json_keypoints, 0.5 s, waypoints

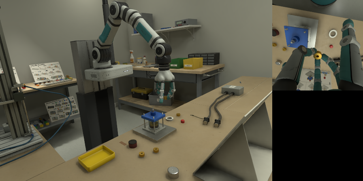R 630 -23 179, 2 -2 -100, 77 64 0, 20, tips 0 -18 146, 100 -33 140, 11 14 146, -11 14 146, -100 -32 140. Camera 1165 -801 465, -68 70 -25, 73 68 -8
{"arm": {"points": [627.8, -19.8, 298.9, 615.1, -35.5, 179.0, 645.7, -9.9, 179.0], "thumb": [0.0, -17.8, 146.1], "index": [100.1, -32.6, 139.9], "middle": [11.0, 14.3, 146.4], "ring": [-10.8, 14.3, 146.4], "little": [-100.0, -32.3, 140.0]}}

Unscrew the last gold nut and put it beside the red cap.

{"arm": {"points": [653.4, 4.6, 266.5, 643.4, 7.7, 146.3, 666.8, 0.2, 146.6], "thumb": [0.0, -10.1, 142.4], "index": [100.3, -32.6, 140.0], "middle": [7.4, 8.1, 143.1], "ring": [-7.6, 7.7, 143.2], "little": [-100.0, -32.2, 140.2]}}
